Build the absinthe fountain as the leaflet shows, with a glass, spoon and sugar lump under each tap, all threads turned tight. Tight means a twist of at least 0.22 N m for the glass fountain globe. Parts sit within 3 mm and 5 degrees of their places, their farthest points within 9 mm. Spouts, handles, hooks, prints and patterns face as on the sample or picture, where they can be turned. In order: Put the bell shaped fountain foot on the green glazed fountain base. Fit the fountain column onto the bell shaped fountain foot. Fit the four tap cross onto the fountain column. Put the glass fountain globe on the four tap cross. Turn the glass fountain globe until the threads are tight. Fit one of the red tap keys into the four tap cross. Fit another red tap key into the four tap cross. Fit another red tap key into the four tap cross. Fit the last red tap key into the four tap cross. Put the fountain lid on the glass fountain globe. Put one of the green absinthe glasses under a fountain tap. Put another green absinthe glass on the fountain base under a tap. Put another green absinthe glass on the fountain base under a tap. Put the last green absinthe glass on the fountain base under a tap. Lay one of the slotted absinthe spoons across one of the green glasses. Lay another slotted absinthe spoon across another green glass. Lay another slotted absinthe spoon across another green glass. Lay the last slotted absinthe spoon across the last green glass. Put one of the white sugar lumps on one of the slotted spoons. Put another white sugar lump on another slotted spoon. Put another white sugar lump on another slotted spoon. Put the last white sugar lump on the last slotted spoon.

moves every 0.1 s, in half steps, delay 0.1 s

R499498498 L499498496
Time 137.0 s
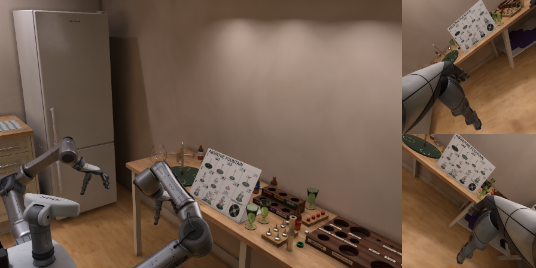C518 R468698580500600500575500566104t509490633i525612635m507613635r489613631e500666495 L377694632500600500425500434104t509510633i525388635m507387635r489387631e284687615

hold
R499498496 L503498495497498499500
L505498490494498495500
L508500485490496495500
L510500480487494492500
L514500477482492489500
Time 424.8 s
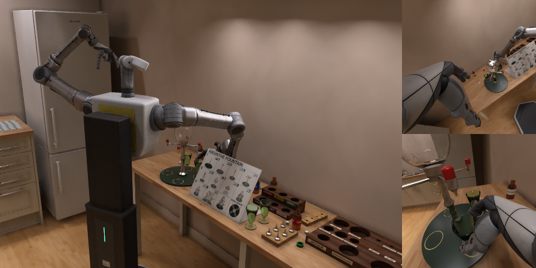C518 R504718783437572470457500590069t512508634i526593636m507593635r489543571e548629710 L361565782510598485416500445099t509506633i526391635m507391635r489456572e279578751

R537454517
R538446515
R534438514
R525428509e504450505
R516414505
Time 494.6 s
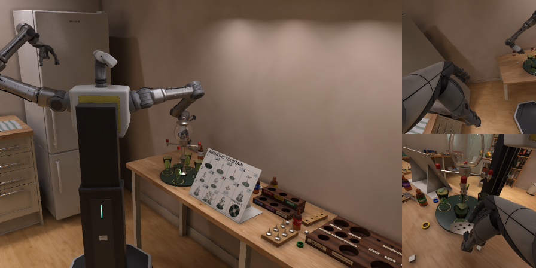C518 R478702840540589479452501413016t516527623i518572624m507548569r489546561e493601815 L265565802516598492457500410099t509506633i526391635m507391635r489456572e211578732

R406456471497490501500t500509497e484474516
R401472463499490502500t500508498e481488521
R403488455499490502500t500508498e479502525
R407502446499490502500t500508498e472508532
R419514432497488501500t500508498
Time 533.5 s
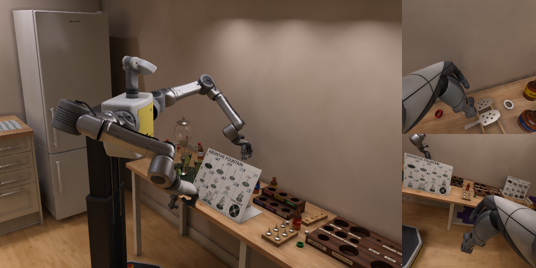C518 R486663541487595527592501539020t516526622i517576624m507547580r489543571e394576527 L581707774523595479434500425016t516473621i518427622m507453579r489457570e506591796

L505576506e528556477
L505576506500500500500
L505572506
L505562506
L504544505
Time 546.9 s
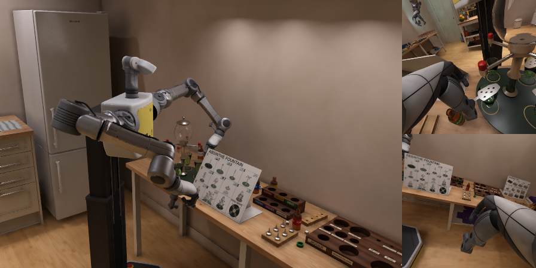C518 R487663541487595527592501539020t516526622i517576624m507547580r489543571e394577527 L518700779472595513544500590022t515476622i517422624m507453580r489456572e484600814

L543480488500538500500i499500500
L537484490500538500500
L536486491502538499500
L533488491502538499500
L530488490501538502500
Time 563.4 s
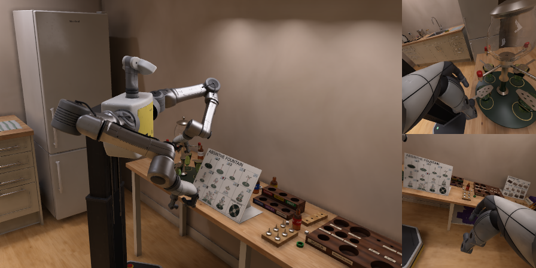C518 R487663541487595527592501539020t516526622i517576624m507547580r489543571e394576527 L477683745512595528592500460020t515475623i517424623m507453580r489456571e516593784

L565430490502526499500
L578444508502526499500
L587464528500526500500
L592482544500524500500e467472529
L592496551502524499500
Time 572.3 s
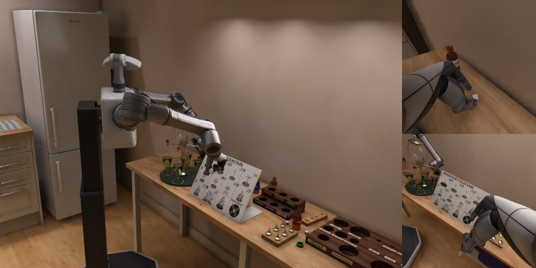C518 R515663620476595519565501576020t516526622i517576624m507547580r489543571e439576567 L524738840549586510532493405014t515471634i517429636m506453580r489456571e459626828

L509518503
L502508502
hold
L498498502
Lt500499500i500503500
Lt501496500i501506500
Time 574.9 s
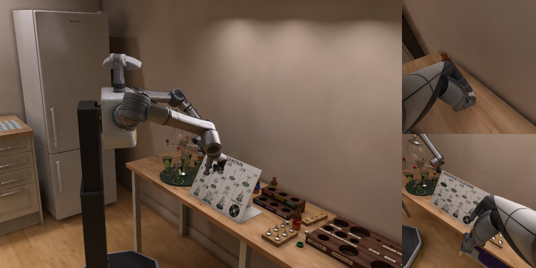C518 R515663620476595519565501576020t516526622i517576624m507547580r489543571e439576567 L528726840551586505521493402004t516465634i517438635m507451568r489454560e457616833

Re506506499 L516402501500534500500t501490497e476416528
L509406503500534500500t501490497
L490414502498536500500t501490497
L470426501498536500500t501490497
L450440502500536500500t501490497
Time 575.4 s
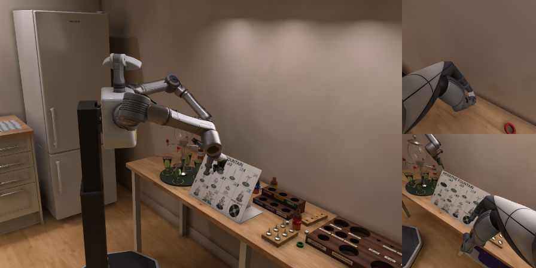C518 R515663620476595519564501576020t516526622i517576624m507547580r489543571e439576567 L528702839549586488488493401004t516465634i517438635m507451568r489454560e446594843

L429452502500536500500t501490497
L413466501500534500500t501490497e416458543
L402478496498534500500t501490497e400476547
L399492493498536500500t501490497e391496549
L401502490498536500500t501490497e392508543
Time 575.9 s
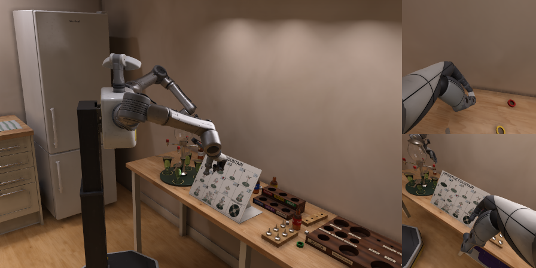C518 R515663620476595519565501576020t516526622i517576624m507547580r489543571e438576567 L507693838543586474459493409003t516464634i517438635m507451568r489454560e426585853

L402512486498536500500t500490497e393522536
L406520481500536500500t500490497e397530530
L413528476500536498500t500490497e410532521
L422532471498534498500t500490497e425534515
L443532463498530500500t500490497e453534510
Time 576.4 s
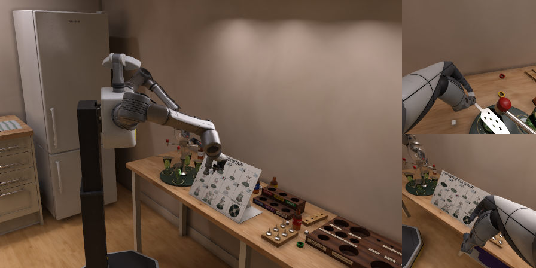C518 R515663621476595519565501576020t516526622i517576624m507547580r489543571e439576567 L482698832532586461431494428004t516464634i517438635m507451568r489454560e397591862

L468530455498526500500t500490497e481532507
L500526449498520498500t500490497e509538505
L522522450500514498500t500490497e529546501
L528514461500508500500t500490497e523538502
L522506474500504500500t500490497e514528502
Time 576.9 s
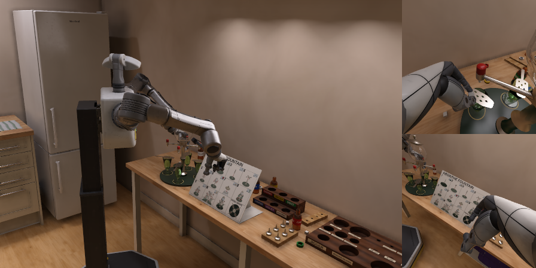C518 R515663620476595519565501576020t516526622i517576624m507547580r489543571e439576567 L479706819524586456418494443004t516464634i517438635m507451568r489454560e394601864

L508502487t500490497
L499500496t500490497
Lt500490497
Lt500490497
Lt500490497
Lt500490497
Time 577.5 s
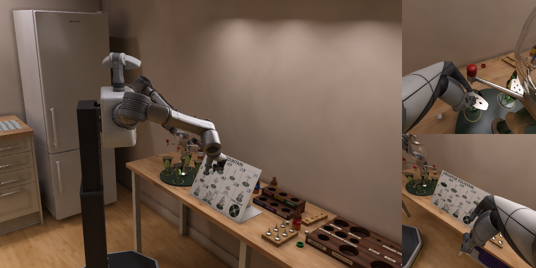C518 R515663620476595519565501576020t516526622i517576624m507547580r489543571e439576567 L481706816524586455418494444004t516464634i517438635m507451568r489454560e396604864

L498500500t500490497
L500504498504502497500t500490497
L499508496507502495500t500490497
L499510496t500490497e498524502
Re502502500 L500510498504500497500t500490497e496524501
Lt500490497e498514500
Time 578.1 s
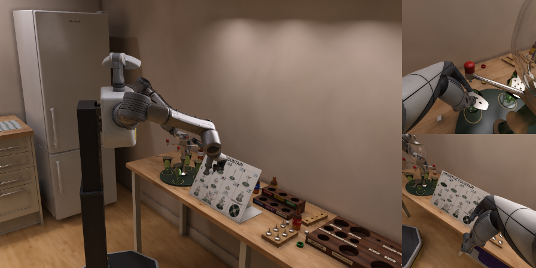C518 R515663620476595519565501576020t516526622i517576624m507547580r489543571e439576567 L482708816526587458417497444004t516464634i517438635m507451568r489454560e395609864

Lt500490497
Lt500490497
Lt500490497
Lt500490497
Lt500490497
Lt500492498i501507498
Lt500497499i500502499
Lt500501500i500499500
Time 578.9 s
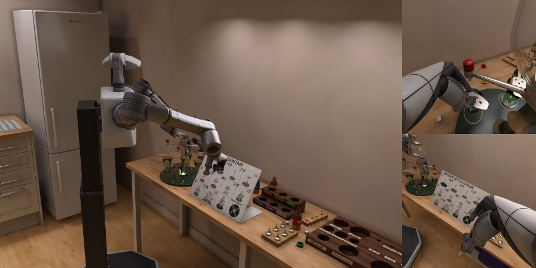C518 R515663620476595519565501576020t516526622i517576624m507547580r489543571e439576567 L482709816526587458417498444004t516465634i517438635m507451568r489454560e395609864

hold
Lt500501500
Lt500501500i500499500
Lt500503500i500497500
Lt499504500i499496500
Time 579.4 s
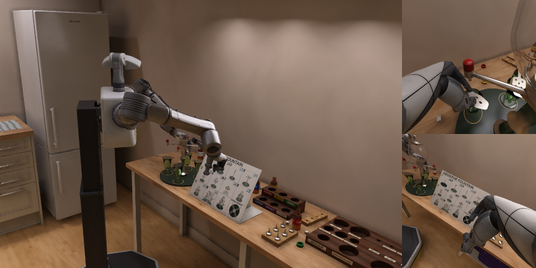C518 R515663620476595519565501576020t516526622i517576624m507547580r489543571e439576567 L482709816526587459417498444007t516467634i517436635m507451568r489454560e395609864

Lt499503500i499495500m500500502r500501503
Lt500501500i499496500m500500504r500502506
Lm500501505r500503507
Li500498500m500501508r500502507
Lm500500505
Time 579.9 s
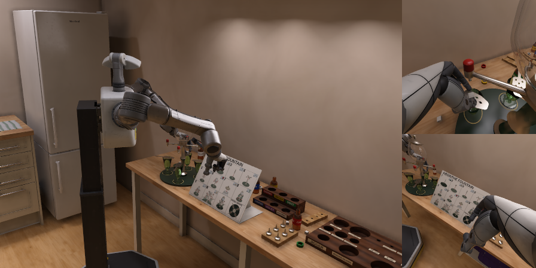C518 R515663620476595519565501576020t516526622i517576624m507547580r489543571e439576567 L482709816526587458417498444013t515470634i516430635m507452572r489456566e395609864

Lm499499504r500500503
Lm499500502
L496498501m500500502
L493486505m500500502r500500501e489494504
L490474512t500501500m500500502e478486502
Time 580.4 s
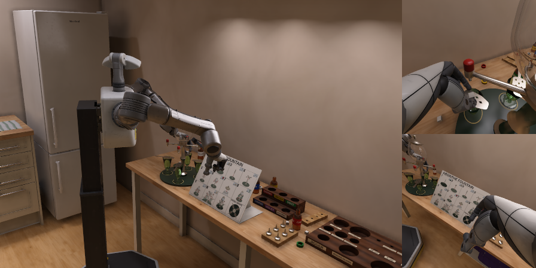C518 R515663620476595519565501576020t516526622i517576624m507547580r489543571e439576567 L481708816526587459417498444013t515470634i517428635m507452579r489457571e394608864

L484462523e464478502
L477460530498500498500e458468501
L468476540493500497500e453470500
L462502549491498497500e449492498
L455524558489496496500e441512498
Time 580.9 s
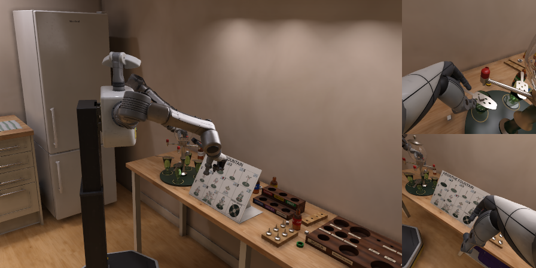C518 R515663620476595519565501576020t516526622i517576624m507547580r489543571e439576567 L475702825527585456417497444014t515471634i517428635m507453580r489457571e381602864

L452540567487496492500e445526497
L456558566486494492500e453544498
Re502500500 L464570563485494492500e463564496
L472580560485494492500
L479582554486494492500
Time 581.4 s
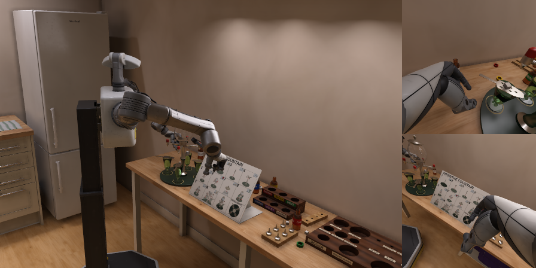C518 R515663620477595519565501576020t516526622i517576624m507547580r489543571e439576567 L466715841534578447419495441014t515471634i517428635m507453580r489457571e371611864

L485578545489496494500e513564496
L488568537491496495500e530552497
L494548527493496497500e528536497
L495530517496496499500e522522498
L495514507500498498500
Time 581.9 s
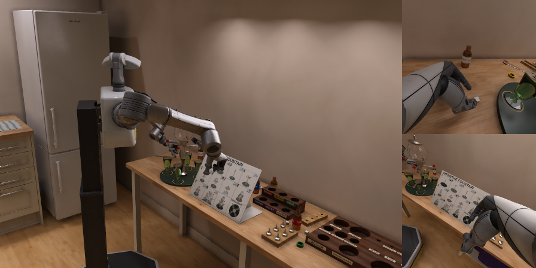C518 R515663621477595519565501576020t516526622i517576624m507547580r489543571e439576567 L463733851539570441421493439014t515471634i517428635m507453580r489457571e374626863

hold
hold
hold
hold
hold
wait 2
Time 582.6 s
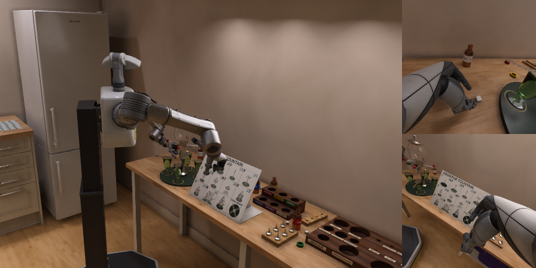C518 R515663621476595519565501576020t516526622i517576624m507547580r489543571e439576567 L463734852540570441421493439014t515471634i517428635m507453580r489457571e375628862

L500496498
hold
L500498498
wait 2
L504508489
L511520480
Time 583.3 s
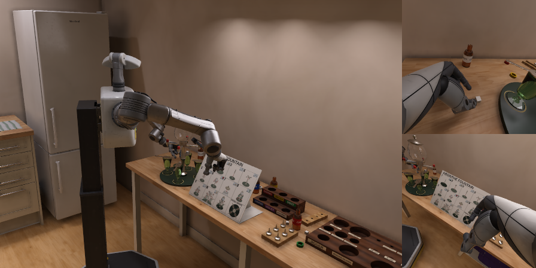C518 R515663621477595519565501576020t516526622i517576624m507547580r489543571e439576567 L463734851540570441421493439014t515471634i517428635m507453580r489457571e375628862

L514526475
L514528475
L512524478
L508516485
hold
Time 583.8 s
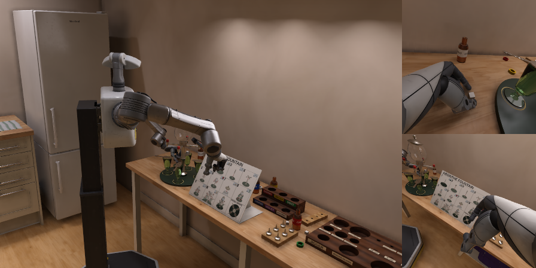C518 R515663621476595519565501576020t516526622i517576624m507547580r489543571e439576567 L467741845540570441421493439014t515471634i517428635m507453580r489457571e377636860

L500500498
hold
Lt500499500
Lt501496500i500504500
hold
Li500504500
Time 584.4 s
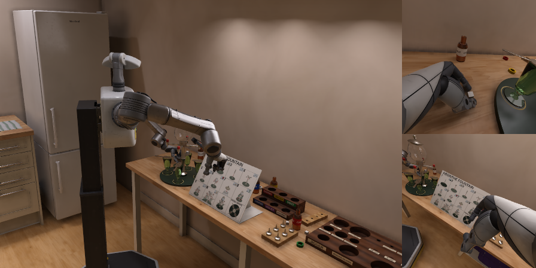C518 R515663621476595519565501576020t516526622i517576624m507547580r489543571e439576567 L468741845540570441421493439010t516468634i517431635m507453580r489457571e377637860

Lt500497500i500504500
Li500504500
Lt500497500i500504500
Lt500497500i500504500
Lt500501500i500501500
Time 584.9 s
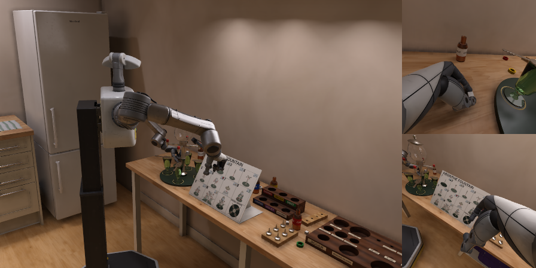C518 R515663621477595519565501576020t516526622i517576624m507547580r489543571e439576567 L468741845540570441421493439005t516465634i517436636m507453580r489457571e377637860

Lt500497499i501504498m500500499r500500499
Lt500492498i501508497m500500496r500500497
Lt501489497i502510497
Lt501489497m500500497r500500497
Lt501489497m500500497r500500497
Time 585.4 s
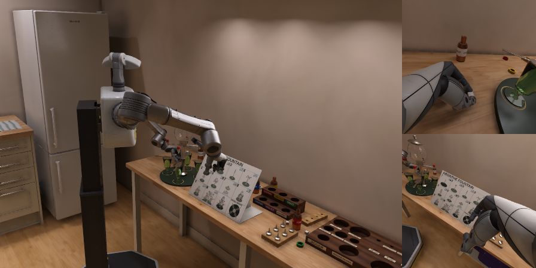C518 R515663621476595519565501576020t516526622i517576624m507547580r489543571e439576567 L468741845540570441421493439003t516464634i517438635m507452576r489457569e377637860

Lt501489497i501510497m500500497r500500497
Lt501490497m500500497r500500497
Lt501490497m500500497r500499497
L498496498
L498482498t501490497m500500497r500499497
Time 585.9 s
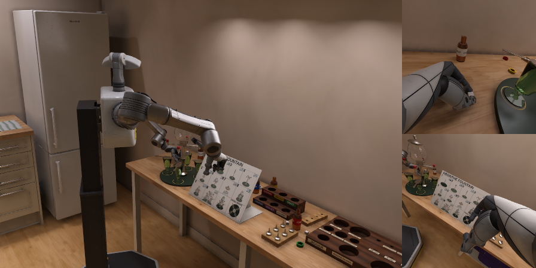C518 R515663621476595519565501576020t516526622i517576624m507547580r489543571e439576567 L468741845540570441421493439003t516464634i517437635m507452572r489456563e377637860

L495466497
L487454486t501490497m500500497r500499498
L479444471
L466434455
L457430440t501490497m500499499r500498499
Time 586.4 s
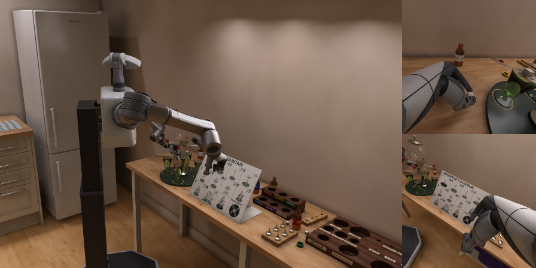C518 R515663621476595519564501576020t516526622i517576624m507547580r489543571e439576567 L463728839540571442422493438003t516464634i517437635m507452568r489455561e368628861

L454428435
L454428431
L457432426498502498500
L460436422
L465446415498504498500
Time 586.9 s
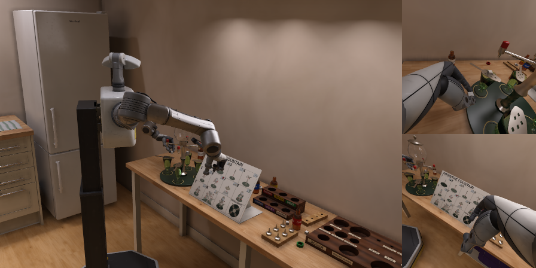C518 R515663620476595519565501576020t516526622i517576624m507547580r489543571e439576567 L453712822539571442421493439003t516464634i517437635m507451568r489453560e348625857

L472460409498506498500e443538465
L487480411498506498500e470554469
L498498419498506500500e485568470
L504506440498506500500
L504508461
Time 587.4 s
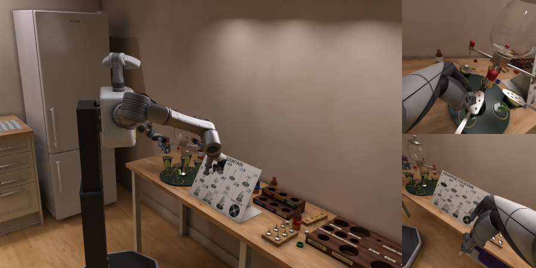C518 R515663620476595519565501576020t516526622i517576624m507547580r489543571e439576567 L449705799537570439418493443003t516464634i517437635m507451568r489453560e333639847

L501504482
L499500494500502500500
hold
hold
hold
